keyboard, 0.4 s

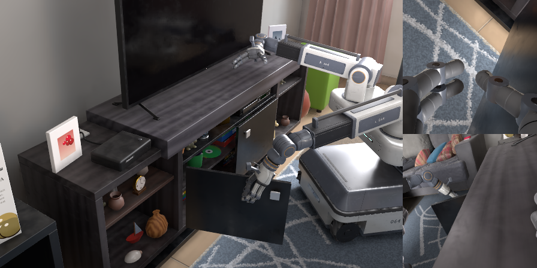R 239 698 1940, -31 14 -94, -92 22 33, 126, tips 0 -75 146, 12 74 147, -12 74 147. L 189 1000 1320, -50 86 -7, -13 1 99, 11, tips 0 15 146, 12 -14 146, -12 -14 147. Camera 1377, 1 49 87, 100 -2 0

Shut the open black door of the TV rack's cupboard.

L> f3 w91 e7
